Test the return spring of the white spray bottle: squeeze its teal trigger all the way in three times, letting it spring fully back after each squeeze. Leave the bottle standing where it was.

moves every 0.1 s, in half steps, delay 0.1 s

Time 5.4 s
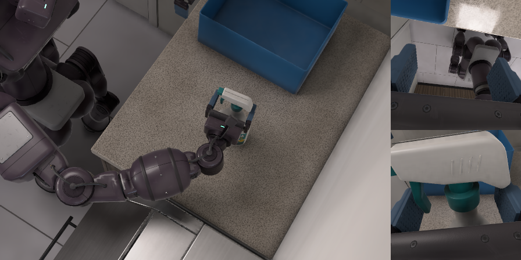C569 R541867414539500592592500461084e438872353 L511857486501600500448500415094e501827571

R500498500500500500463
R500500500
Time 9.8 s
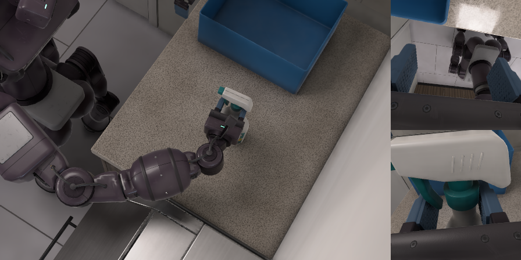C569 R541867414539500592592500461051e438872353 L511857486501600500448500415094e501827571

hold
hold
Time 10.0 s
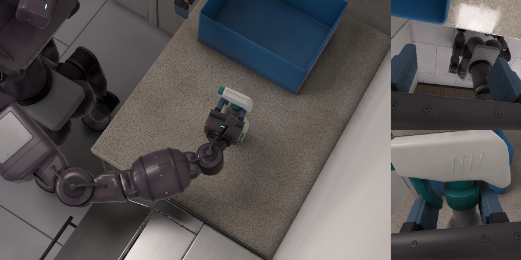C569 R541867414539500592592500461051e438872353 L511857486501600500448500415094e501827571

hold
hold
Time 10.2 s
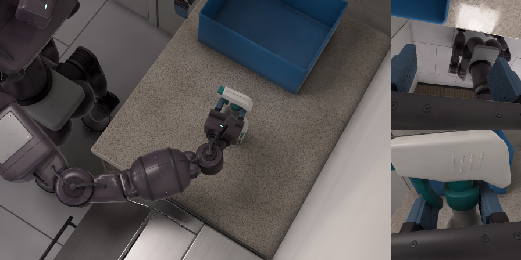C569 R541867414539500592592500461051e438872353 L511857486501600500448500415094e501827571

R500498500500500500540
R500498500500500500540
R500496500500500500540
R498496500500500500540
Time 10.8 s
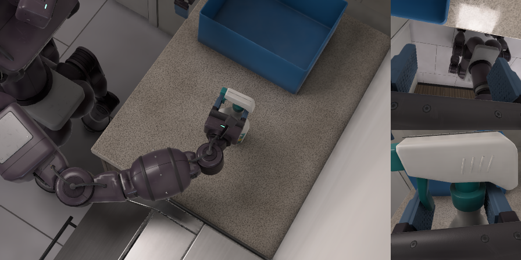C569 R541866414539500592592500461078e438871353 L511857486501600500448500415094e501827571

hold
hold
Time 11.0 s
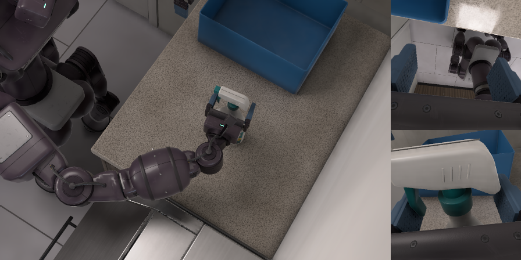C569 R541866414539500592592500461094e438872353 L511858486501600500448500415094e501827571

R495498493
R488498478
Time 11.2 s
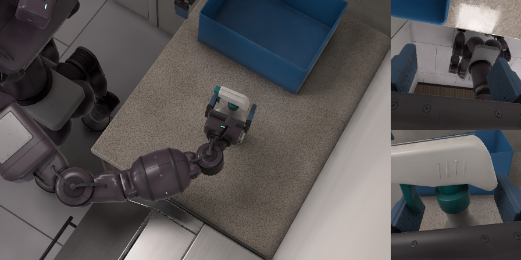C569 R541866414539500592592500461094e438872353 L511858486501600500448500415094e501827571

R483502458
R476502443
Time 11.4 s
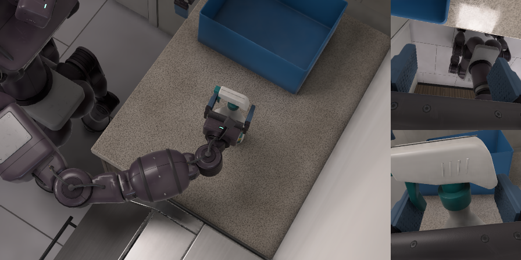C569 R539866411539500592592500461094e436872351 L511857486501600500448500415094e501827571

R467492436
R453480437
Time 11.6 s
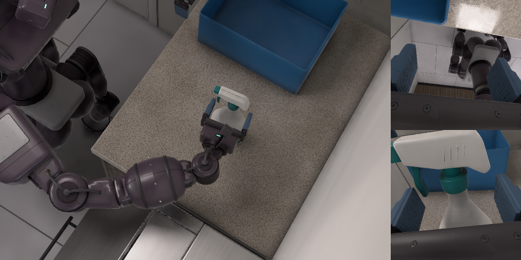C569 R535866402539500592592500461094e432872347 L511858486501600500448500415094e501827571

R443468447e443480451
R437458460
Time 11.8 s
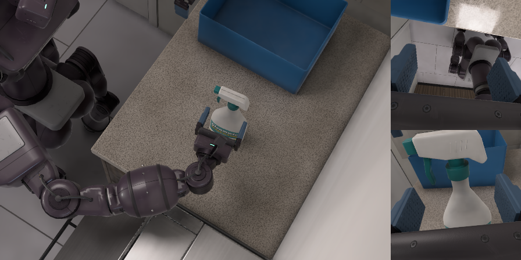C569 R531864398540500592592500460094e425870341 L511857486501600500448500415094e501827571

R439452476
R449460488
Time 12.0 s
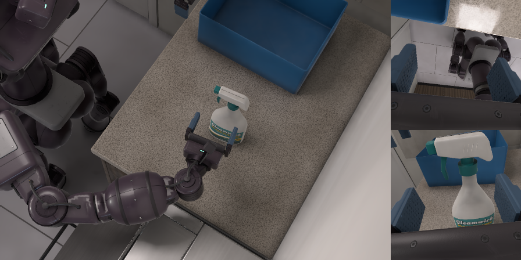C569 R524859394540500592592500460094e419867337 L511857486501600500448500415094e501827571

R467472495
R486488498
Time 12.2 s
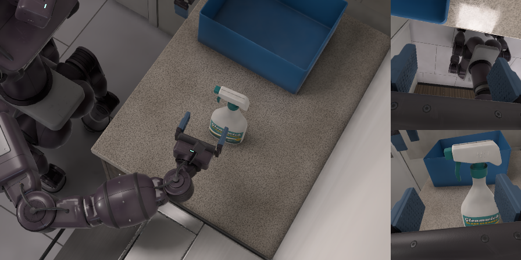C569 R519855393540500592592500460094e416866334 L511857486501600500448500415094e501827571

hold
hold
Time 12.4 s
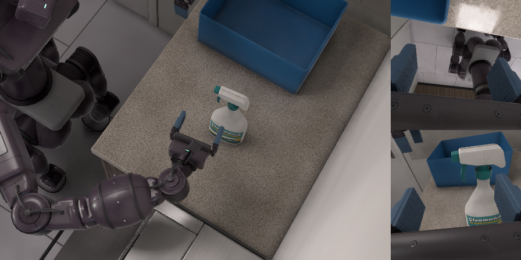C569 R518854393540500592592500460094e415866334 L511858486501600500448500415094e501827571

hold
hold
hold
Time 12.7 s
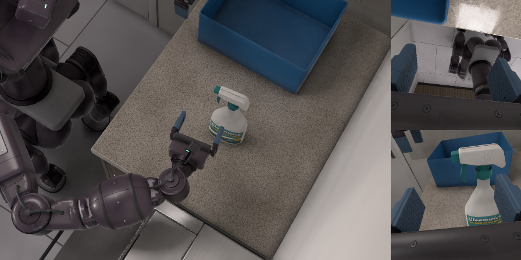C569 R518854393539500592592500461094e415866334 L511857486501600500447500415094e501827571

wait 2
R502500502
hold
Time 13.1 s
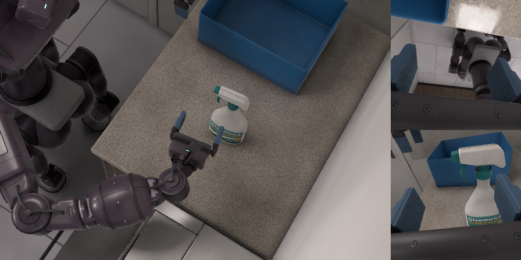C569 R518854393539500592592500461094e416866334 L511857486501600500448500415094e501827571

hold
hold
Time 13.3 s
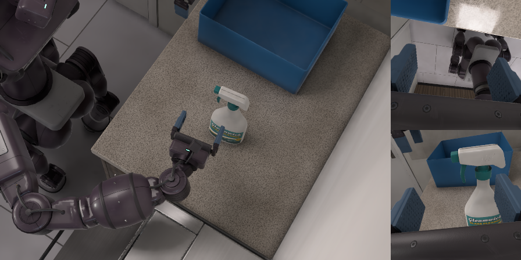C569 R518854393539500592592500461094e416866334 L511857486501600500448500415094e501827571

hold
hold
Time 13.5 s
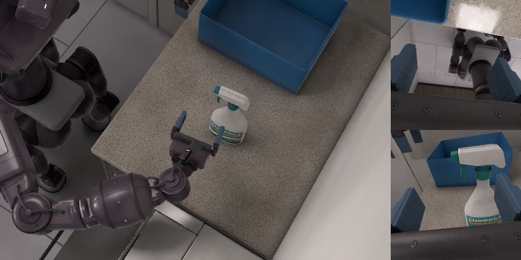C569 R518854393539500592592500461094e416866334 L511857486501600500448500415094e501827571

hold
hold
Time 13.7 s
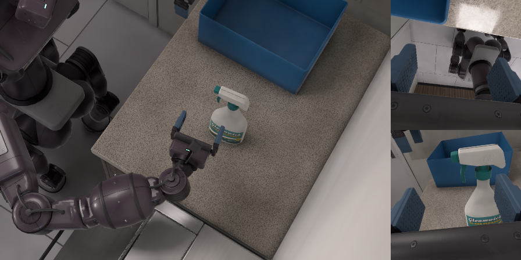C569 R518854393539500592592500461094e416866334 L511857486501600500448500415094e501827571

hold
hold
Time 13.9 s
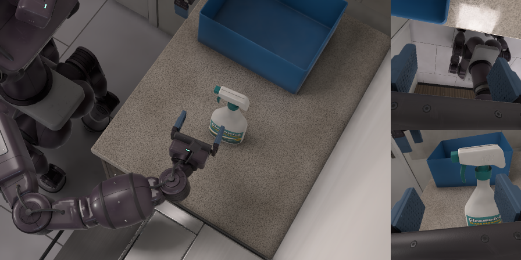C569 R518854393539500592592500461094e416866334 L511857486501600500448500415094e501827571

done
